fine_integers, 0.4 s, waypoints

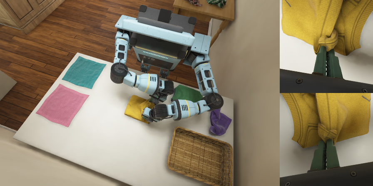R 375 59 72, 12 -36 -92, 0 -93 37, 4. L 512 53 72, -1 -37 -93, 1 93 -37, 4. Base. Camera 805 62 969, -45 -10 -88, -31 95 5
37529,5877,7208,27612,299,1650,371,51235,5303,7172,-124,-30821,5854,364,0,0,0

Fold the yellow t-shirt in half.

37605,7192,4719,26905,323,1706,243,51372,6477,4650,-165,-30669,6981,328,1,-7,0
